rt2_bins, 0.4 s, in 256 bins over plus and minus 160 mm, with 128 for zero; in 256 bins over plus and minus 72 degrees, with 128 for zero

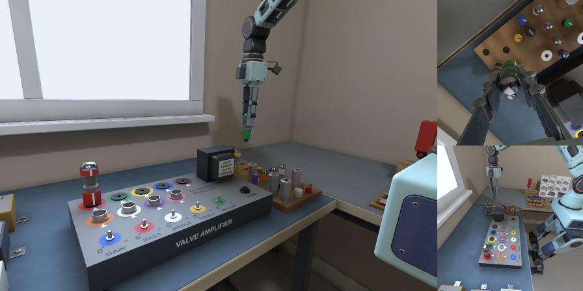R 595 -167 204, 1 1 -100, -94 33 0, 30. Base. Camera 51 382 297, 76 -60 -24, -61 -79 5

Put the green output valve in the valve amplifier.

0 118 209 149 128 128 120 221 128 128 128
